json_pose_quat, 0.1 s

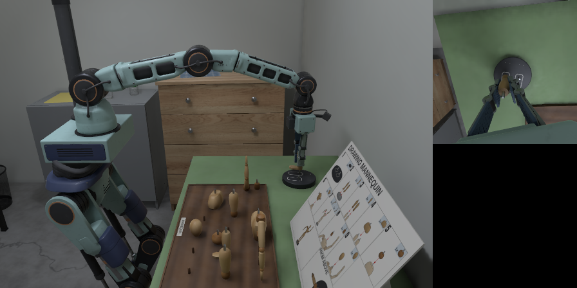R 721 82 79, 0 6 -100, 19 -98 -6, 20. Base. Camera 531 -1087 630, -8 92 -38, 100 7 -4
{"arm": {"position": [0.721, 0.082, 0.079], "rotation": [0.029, -0.995, -0.098, -0.001], "gripper": 0.020}, "base": [0.000, 0.000, 0.000]}

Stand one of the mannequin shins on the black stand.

{"arm": {"position": [0.721, 0.082, 0.071], "rotation": [0.029, -0.995, -0.096, -0.002], "gripper": 0.000}}
